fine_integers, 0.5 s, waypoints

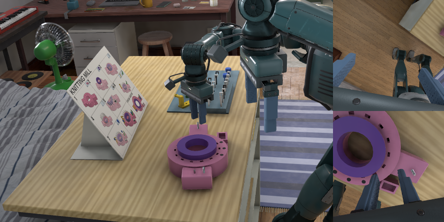R 439 -159 122, 1 0 -100, 42 -91 0, 33. L 387 331 388, 0 0 -100, 0 -100 0, 110. Base. Camera 608 1077 800, -5 -89 -46, -99 11 -10
43895,-15870,12186,-30671,-6770,-85,3268,38706,33111,38776,31405,0,2,11000,0,0,0

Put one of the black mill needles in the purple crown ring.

38392,-35103,12981,-31508,-660,-356,1818,38716,33108,38763,31413,0,4,11000,-9,-1,0
